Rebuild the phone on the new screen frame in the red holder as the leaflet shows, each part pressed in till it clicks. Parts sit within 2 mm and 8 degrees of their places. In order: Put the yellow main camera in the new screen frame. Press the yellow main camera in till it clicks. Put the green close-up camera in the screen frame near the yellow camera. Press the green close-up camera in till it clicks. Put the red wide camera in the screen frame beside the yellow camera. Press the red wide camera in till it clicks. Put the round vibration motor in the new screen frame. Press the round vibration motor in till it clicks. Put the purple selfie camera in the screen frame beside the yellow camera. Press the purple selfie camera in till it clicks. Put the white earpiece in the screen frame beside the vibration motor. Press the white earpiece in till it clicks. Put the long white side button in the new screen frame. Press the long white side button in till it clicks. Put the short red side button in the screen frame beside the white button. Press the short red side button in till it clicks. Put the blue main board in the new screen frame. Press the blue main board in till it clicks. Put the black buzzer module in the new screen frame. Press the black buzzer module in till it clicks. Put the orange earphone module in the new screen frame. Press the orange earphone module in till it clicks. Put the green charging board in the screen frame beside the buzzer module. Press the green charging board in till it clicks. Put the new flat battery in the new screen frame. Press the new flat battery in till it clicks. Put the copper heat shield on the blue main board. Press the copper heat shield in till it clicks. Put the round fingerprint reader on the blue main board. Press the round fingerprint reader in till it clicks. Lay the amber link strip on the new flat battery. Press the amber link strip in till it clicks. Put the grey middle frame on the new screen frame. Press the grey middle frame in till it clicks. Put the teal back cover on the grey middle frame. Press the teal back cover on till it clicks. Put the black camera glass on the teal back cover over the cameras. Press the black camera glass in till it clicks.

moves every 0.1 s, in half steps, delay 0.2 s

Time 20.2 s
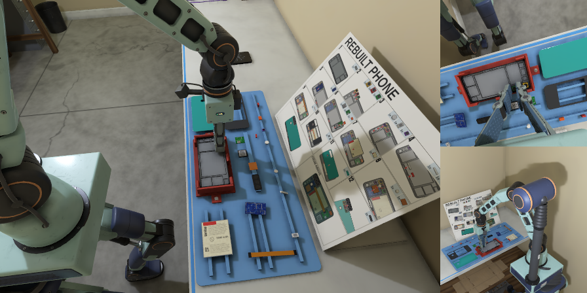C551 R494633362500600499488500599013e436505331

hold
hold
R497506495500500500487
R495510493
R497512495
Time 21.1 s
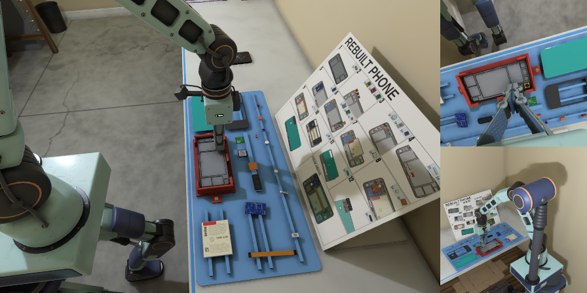C551 R494634361500600500489500599000e436505330

R500520500
hold
R500518500
R500512500
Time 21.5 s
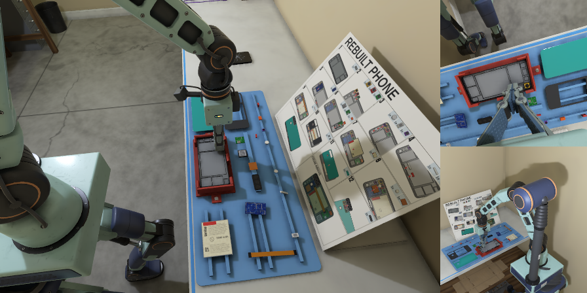C551 R494634361501600500488500599000e436505331

R500506500
hold
R500506500
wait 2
R503490507500498502514
R509474516
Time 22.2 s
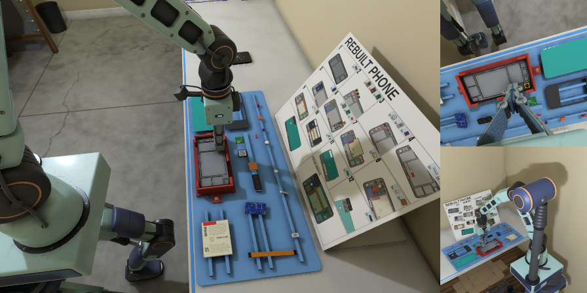C551 R494634361500600500488500599000e436505330

R528466543499498504500
R543472566498496508500
R555484581498494510500
R554492585498494510500
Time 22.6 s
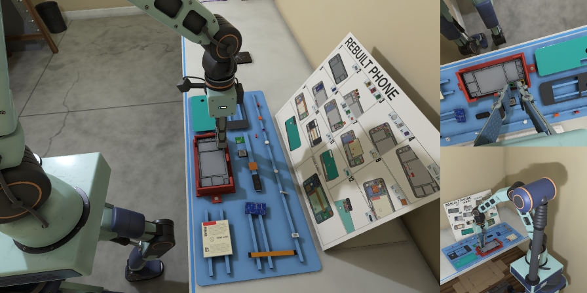C551 R498628367498600499487500599020e439508334

R555496587498496508500
R556502585500496508500
R558506586500494508500
R558510584500494508500
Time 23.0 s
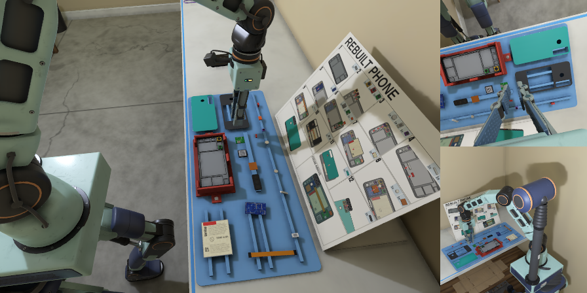C551 R510627385491600497483502599020e452520346

R557516581501496506500
R552522574501496506500
R538524555
R525524536
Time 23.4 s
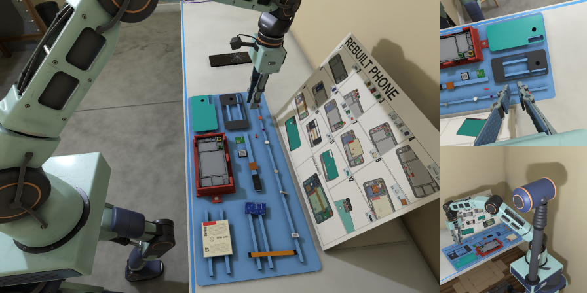C551 R520629401485599495480501598020e463536355

R513512517
hold
hold
hold
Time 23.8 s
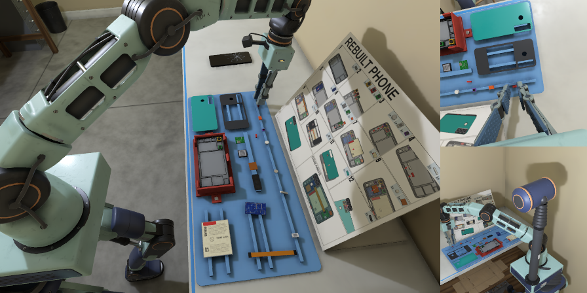C551 R526633409483598495478501598020e469550360

hold
hold
R502504500500506500500
R504508503500510500500
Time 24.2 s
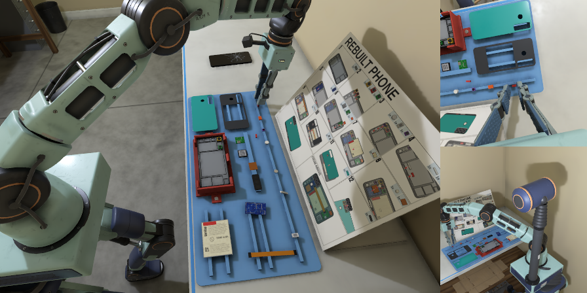C551 R526633409483599496478501598020e469550359

R506512501500512500500
R504512501
R502510500
R500510500
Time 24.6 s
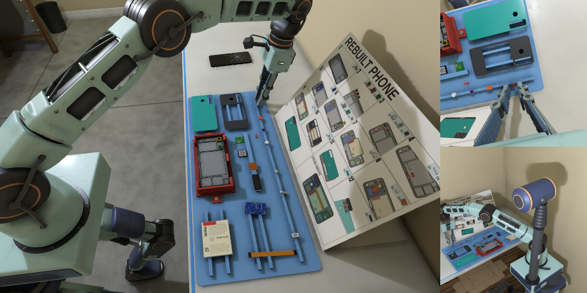C551 R527635409483598497485501599020e470551360

R500512500
R500510500
R500508500
hold
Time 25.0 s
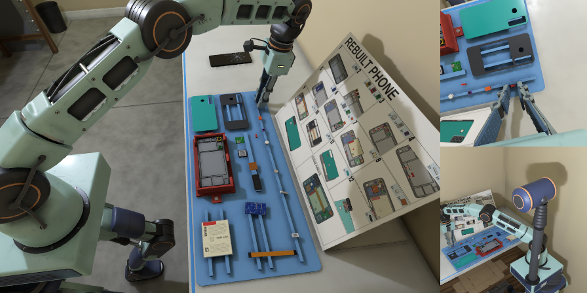C551 R527638410483599497485501599020e470552360

hold
R500502500500502500489
hold
hold
hold
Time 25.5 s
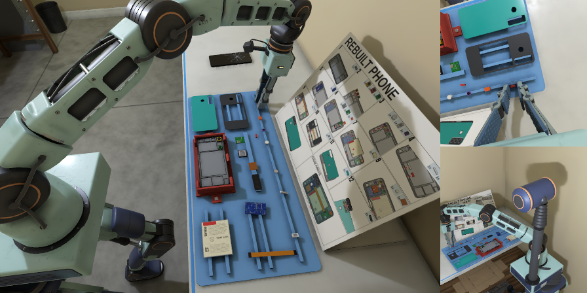C551 R527638409483599497486501599012e470552360

hold
hold
R499488496501500496500
R496474489500500490500
R495472474502500480500
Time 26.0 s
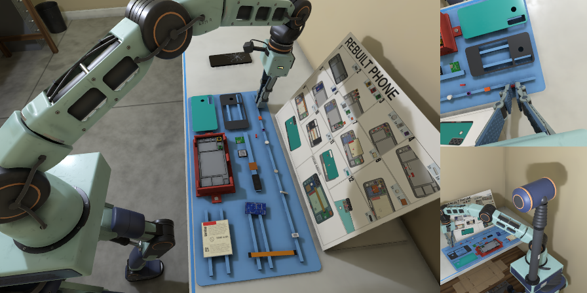C551 R527638409484599497486501599010e469550359

R492480460504500470500
R488486450505500464500
R486490448504500462500
R487496446503502464500
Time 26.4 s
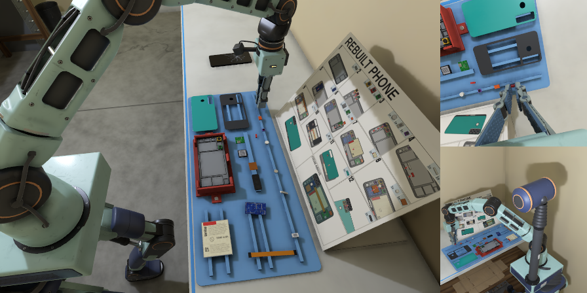C551 R526633401504600500486500599010e456529354

R487500444503502464500
R489502445503502464500
R489502447503500464500
R489504445503500464500
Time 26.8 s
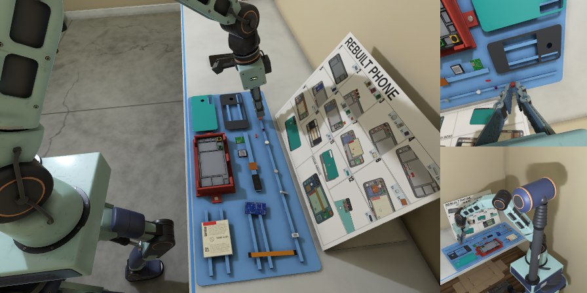C551 R523632391528596503487501599010e444518349

R487508444503502464500
R486512448503502464500
R488514449503502464500
R490514451503502464500
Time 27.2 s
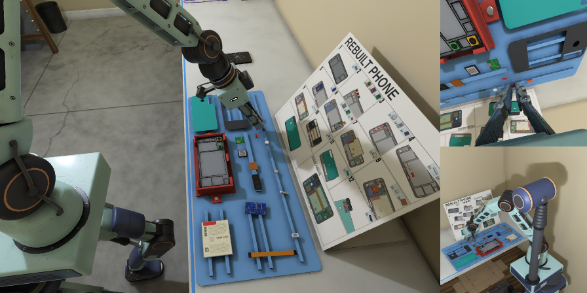C551 R520633380553585506487500599010e429511349

R491514453503502464500
R494514462501502476500
R496520469500500488500
R500516482
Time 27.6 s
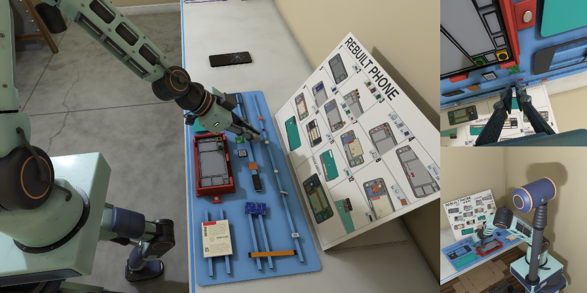C551 R518636370572569508488500599010e409521367

R499508494498502500500
hold
hold
hold
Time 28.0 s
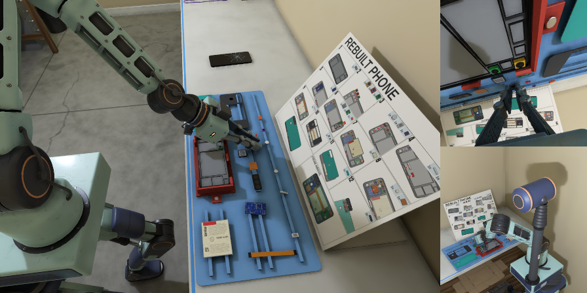C551 R517638366574567508489501599010e407527373

hold
hold
R500502500
hold
hold
R500504500500498500507
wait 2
R502504500
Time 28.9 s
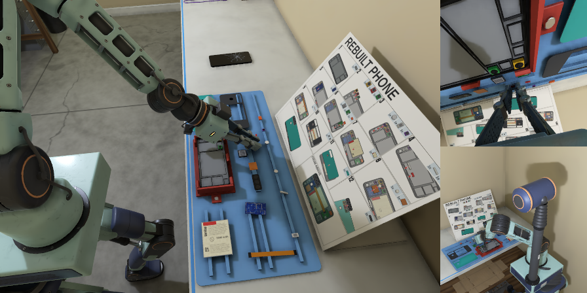C551 R517638367574566509488501599014e407527373

R502502500
R502498500
R502492500
R502484500
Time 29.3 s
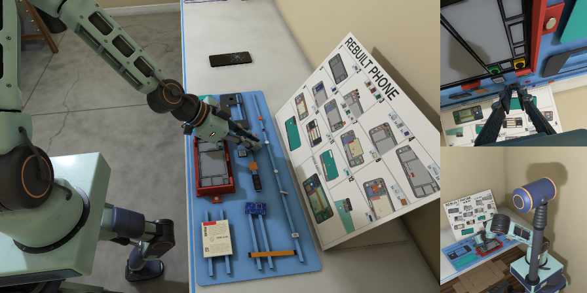C551 R517638366574567508488501599017e407527373

R500486500
hold
hold
R500500500
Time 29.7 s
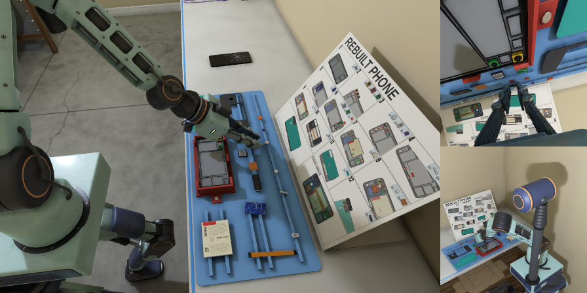C551 R517636366574567509488501599017e406525371

hold
hold
hold
R500498500
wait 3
R502500500500500508503
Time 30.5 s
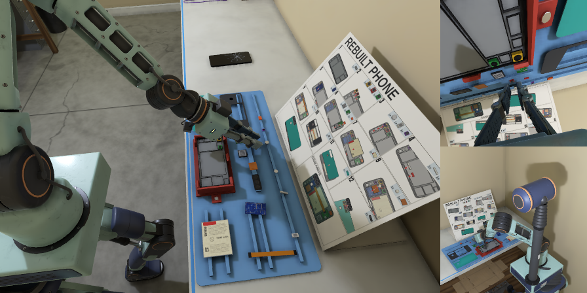C551 R517635366574567508488501599018e406525371

R504500501499500516500
R506500501497500524500
R505500503496500530500
R508498502495500532500
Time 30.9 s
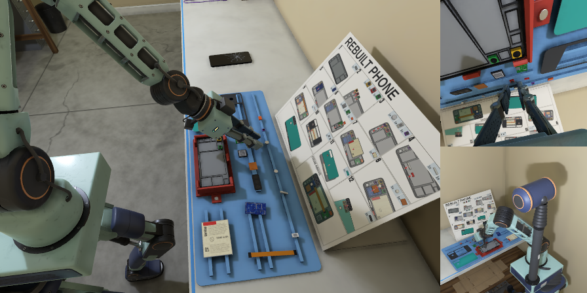C551 R518636366569572508488501599021e410520366

R508496500497500532500
R506494501497500532500e580474408
R506492501497500534500
R502498502497498536500
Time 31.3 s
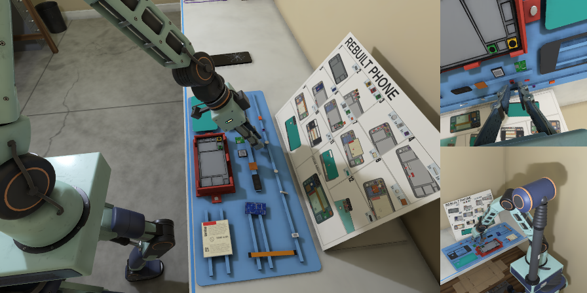C551 R520635366548588504489501599021e432508342

R504500501497500534500
R504502503498500528500
R504502503500500520500
R502502500500500510500
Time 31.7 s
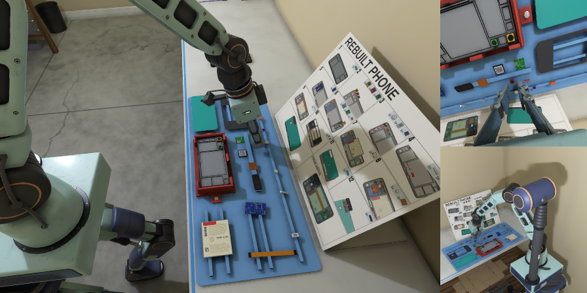C551 R520635367525597502488501599021e443510334

hold
hold
R500500498500500500500
hold
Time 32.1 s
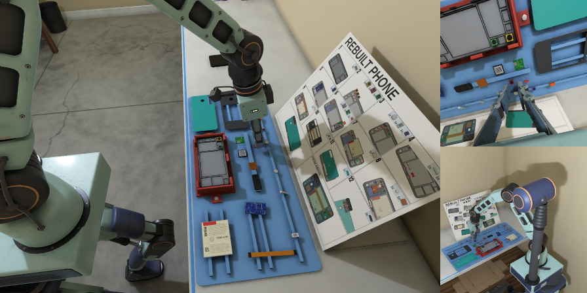C551 R521635367521598502488501599021e446511334

hold
R500504500
R500508498
R501512496500498500500
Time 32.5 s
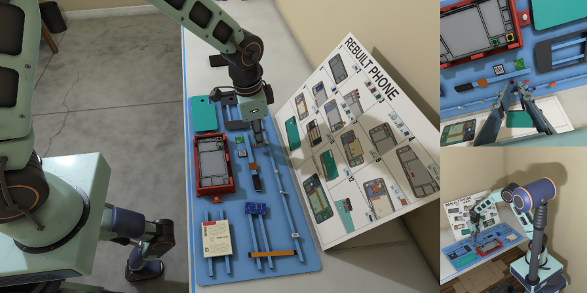C551 R521635367521598502488501599021e446511334

R501512496
R500512498
R500510500
R500508500
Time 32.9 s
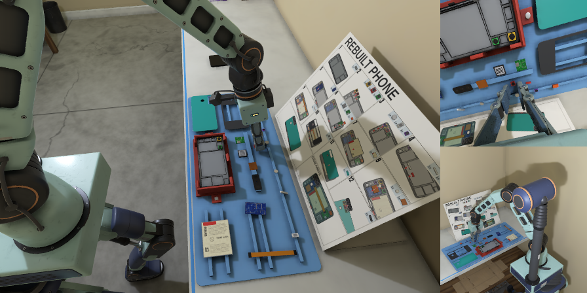C551 R521638366521598502487501599021e447512334

hold
hold
R500502500500500500490
R500502500500500500490
R500502500500500500490
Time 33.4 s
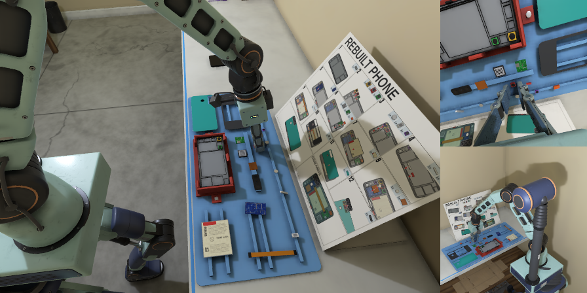C551 R521638366521598502487501599020e448512334

R500502502500500500495
hold
hold
R498488500500508500497
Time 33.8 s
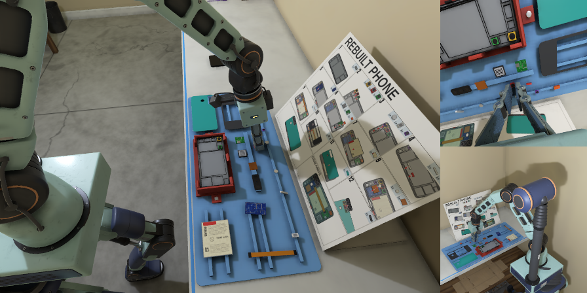C551 R521639366521598502487501599011e448512335

R496474499500518500500
R488466500502536498500
R478470497505554497500
R470478498505562495500
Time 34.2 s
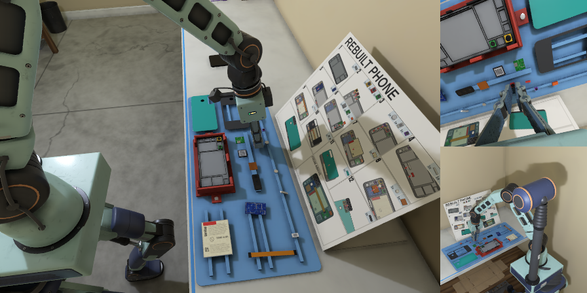C551 R520635366521598500497500600010e446511335

R464484497503566495500
R462488496503566496500
R460490496505566497500
R460494496505566497500
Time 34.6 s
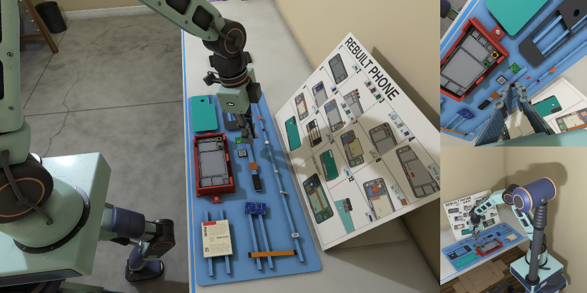C551 R513630366523597493542496591010e437508338

R460496498505566495500
R460500498503566496500
R458502495503566496500
R460504496505566497500
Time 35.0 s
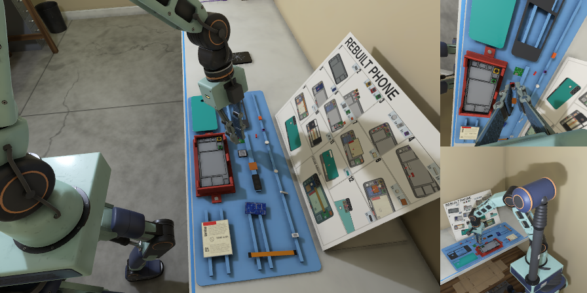C551 R505629365522597486579490560010e429507341

R462506496505560497500
R466510497503542496500
R472512498500524498500
R484508499
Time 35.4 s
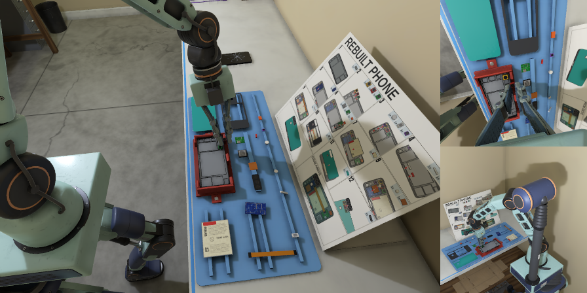C551 R496630364517597481597487519010e425508344

hold
hold
R500500500
hold
R500502502502500500500
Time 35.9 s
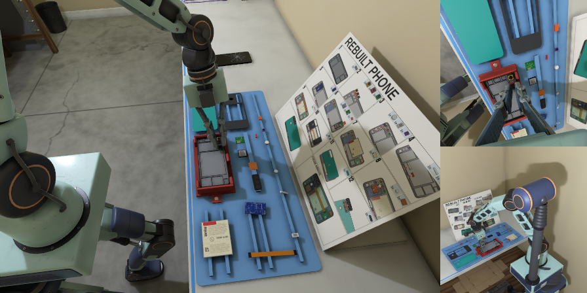C551 R493631364516597480598486512010e423508345

R502504502504500499500
R502506502
hold
R500504502
R500504500
